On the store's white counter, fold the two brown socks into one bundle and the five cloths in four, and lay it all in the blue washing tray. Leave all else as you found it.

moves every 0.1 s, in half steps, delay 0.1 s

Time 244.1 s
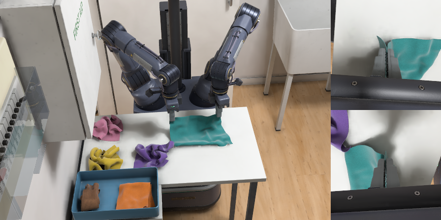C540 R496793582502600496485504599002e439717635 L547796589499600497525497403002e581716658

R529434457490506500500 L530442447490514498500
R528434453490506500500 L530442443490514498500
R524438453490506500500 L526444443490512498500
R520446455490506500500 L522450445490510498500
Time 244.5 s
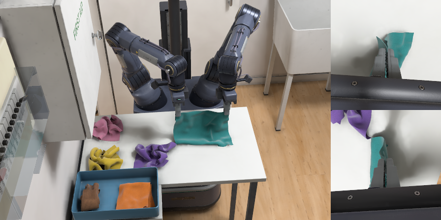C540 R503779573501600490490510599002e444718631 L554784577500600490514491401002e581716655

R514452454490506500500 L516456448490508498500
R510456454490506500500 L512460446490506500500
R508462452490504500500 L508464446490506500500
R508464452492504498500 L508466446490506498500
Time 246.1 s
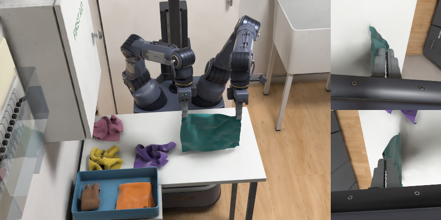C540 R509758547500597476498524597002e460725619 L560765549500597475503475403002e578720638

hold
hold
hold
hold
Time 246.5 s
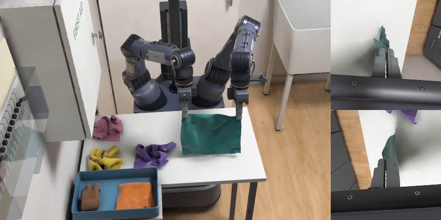C540 R509758547500597476498524597002e460725619 L560765549500597475503476403002e578720638

hold
R498508508 L498508506502500500500
R498520514502500500500 L500520512
R497526516504500498500 L499528518504500500500
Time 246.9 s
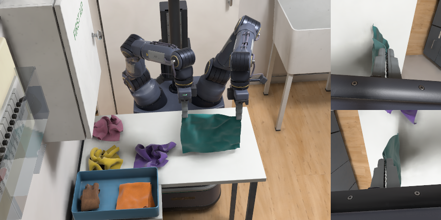C540 R509759548500597476497524597002e459724619 L560765549500597476503476403002e578720638

R497530520506500498500 L499530520506500500500
R497532524506500500500 L499532524506500500500
R497534528508500500500 L499532528508500498500
R497536536508500500500 L499534534508500498500
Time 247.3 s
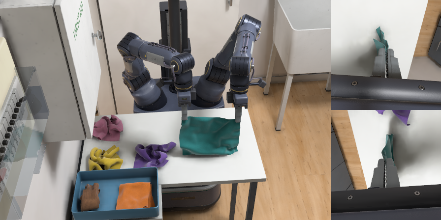C540 R508766551501598480497520598002e456723620 L560772553500598480503480402002e579719641

R497540542510500500500 L499538536510500500500
R497540544510500500500 L499538540510500500500
R496542546510502500500 L499538540510500500500
R498542548510500500500 L497534540510500500500
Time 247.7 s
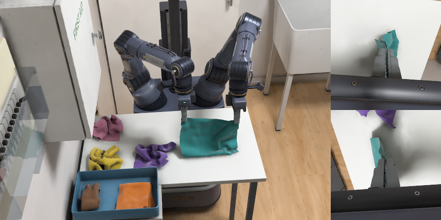C540 R508774559500599486497514599002e452722623 L560780560500599487503487401002e580719644

R498542548510500500500 L497534542510500500500
R498546550510500498500 L499534544510500500500
R498546550510500498500 L499534544510500500500
R496544552510500500500 L497530544510500500500
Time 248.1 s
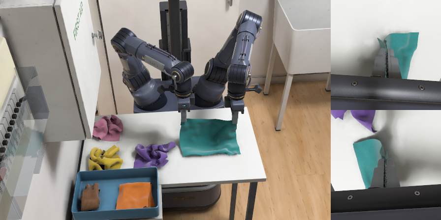C540 R508784569500600493498507600002e449720625 L560788568500600494503494400002e581718647

R496542554510500500500 L497528544510502500500
R498538554510500500500 L499522544510502500500
R498536558512500500500 L498518546512500500500
R498534560512500500500 L498514546512500500500
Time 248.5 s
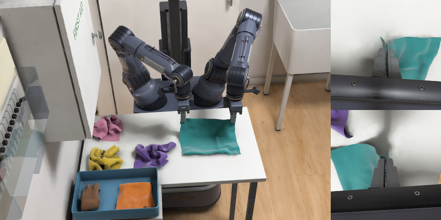C540 R507793580500600500498500600002e447719628 L560795577500600501502501400002e582717650

R498530556512500500500 L499512544510500500500
R496530548510500500500 L497514536510500500500
R499526532506500500500 L497516524
R497526516 L500520510504500500500
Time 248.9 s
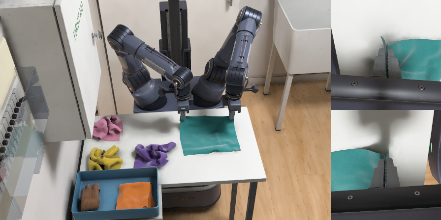C540 R507801592500600508497492600002e446719629 L559798586499600508503508400002e582717653

R500524504 L500524498
R498524494 L498530490
R498522492 L498532488
R498520492 L500528488
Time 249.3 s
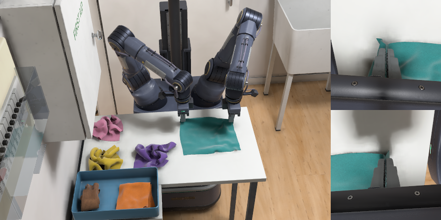C540 R507806593499600510497490599002e447719628 L559803586499599510503510401002e582718650

R500514494 L500524490
R500508498 L498512494
hold
L498498502
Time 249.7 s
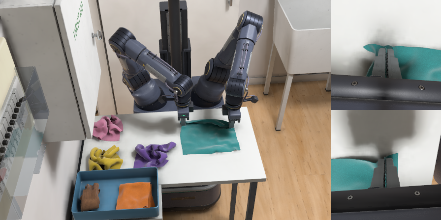C540 R507810591500600510497490599002e447720626 L559809584499599510503510401002e582719646

hold
hold
R500500506 L500500508498500500500
R500500510496500500500 L499504516496500500500
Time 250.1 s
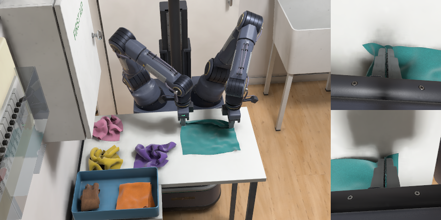C540 R507810591500600510498490599002e447720626 L559809584499599510503510401002e582719646

R498502514494500500500 L499504522494500500500
R498502514492500498500 L499504524492500500500
R498502512494500498500 L497504522492500500500
R500500510494500500500 L497504518494500500500
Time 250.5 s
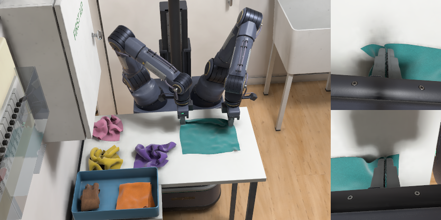C540 R507810594500600505497495600002e447719628 L559810588499600505503505400002e582717651

R500500508 L498502510
L500500504
hold
hold
R500498504498500500510 L498498506498500500510
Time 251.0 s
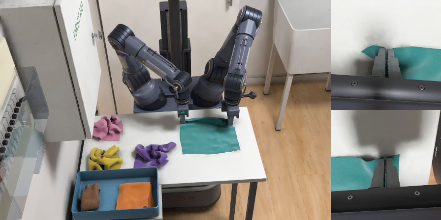C540 R507811595500600503497497600002e446718630 L559810590499600503503503400002e582717654

R500500508496500500516 L498500510496500500516
R498500514494500500500 L500500512494500500500
R498500514494500500528 L500500512494500500520
R500498514 L500498514
